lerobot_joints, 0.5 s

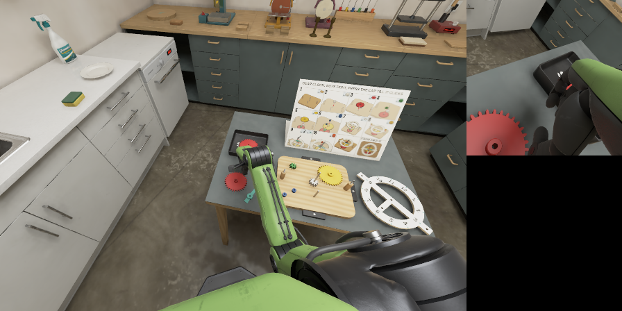R joints 9 2 107 -79 3, 528 -172 40, 1 0 -100, 100 -5 1, 18, tips 17 24 107, 17 70 108, 7 43 74, -10 40 66. Torso joints 771. Base. Camera 122 -21 669, 59 -17 -79, -27 -96 0
{"j1.pos": 9.1, "j2.pos": 2.3, "j3.pos": 107.3, "j4.pos": -78.7, "j5.pos": 3.4, "grip.pos": 18, "thumb_x.pos": 17.3, "thumb_y.pos": 23.8, "thumb_z.pos": 106.7, "index_x.pos": 17.0, "index_y.pos": 69.6, "index_z.pos": 107.8, "middle_x.pos": 6.6, "middle_y.pos": 43.1, "middle_z.pos": 73.9, "ring_x.pos": -9.9, "ring_y.pos": 40.2, "ring_z.pos": 66.0, "t1.pos": 771.3, "forward.pos": 0.0, "left.pos": 0.0, "turn_left.pos": 0.0}

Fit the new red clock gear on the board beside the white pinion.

{"j1.pos": 1.5, "j2.pos": -2.3, "j3.pos": 116.0, "j4.pos": -80.6, "j5.pos": -3.9, "grip.pos": 19, "thumb_x.pos": 17.3, "thumb_y.pos": 23.5, "thumb_z.pos": 107.0, "index_x.pos": 17.0, "index_y.pos": 69.7, "index_z.pos": 107.8, "middle_x.pos": 6.6, "middle_y.pos": 43.2, "middle_z.pos": 74.0, "ring_x.pos": -10.0, "ring_y.pos": 40.3, "ring_z.pos": 65.8, "t1.pos": 771.3, "forward.pos": 0.0, "left.pos": 0.0, "turn_left.pos": 0.0}
